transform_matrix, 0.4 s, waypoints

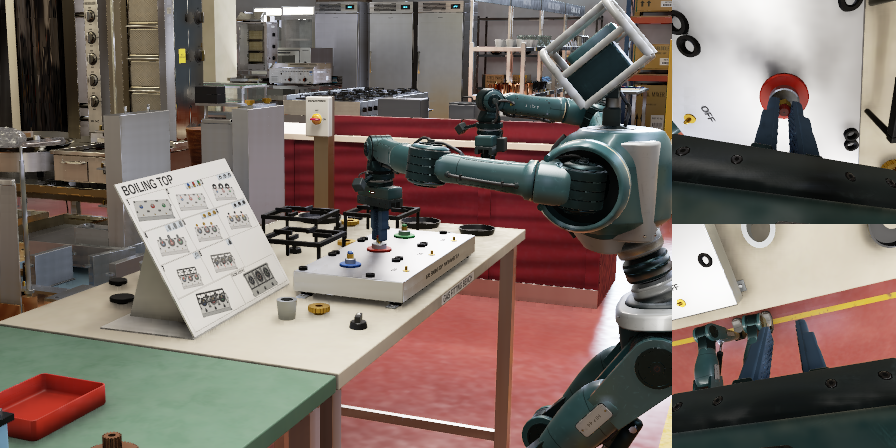R 384 -362 1010, -1 -1 -100, 0 -100 1, 27. L 552 -1 913, 0 -1 -100, 89 -46 0, 12. Base. Camera -252 2116 1362, 39 -90 -18, -92 -40 0
right matrix: 1.000 -0.004 -0.008 0.384 -0.004 -1.000 -0.012 -0.362 -0.008 0.012 -1.000 1.010; gripper: 0.027
left matrix: 0.460 0.888 -0.005 0.552 0.888 -0.460 -0.006 -0.001 -0.007 -0.001 -1.000 0.913; gripper: 0.012
base: 0.000 0.000 0.000

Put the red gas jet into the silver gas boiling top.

right matrix: 1.000 -0.004 -0.009 0.384 -0.004 -1.000 -0.012 -0.362 -0.008 0.012 -1.000 1.009
left matrix: 0.972 0.237 -0.001 0.551 0.237 -0.971 -0.008 -0.001 -0.003 0.007 -1.000 0.911; gripper: 0.008
